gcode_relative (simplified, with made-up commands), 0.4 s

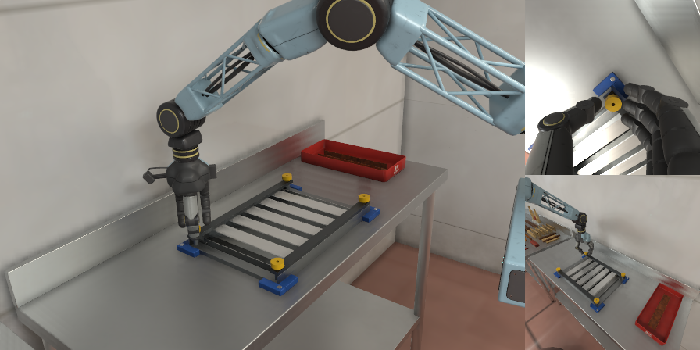R 854 134 70, 2 -3 -100, 56 -83 3, 36, tips 0 -31 176, 30 28 178, 0 29 178, -30 28 178. Camera 169 1003 665, 45 -80 -40, -88 -47 -5

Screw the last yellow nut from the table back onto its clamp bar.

G91 G1 X-0.2 Y-1.1 Z0.4 A0.0 B0.4 C39.4 S36.1
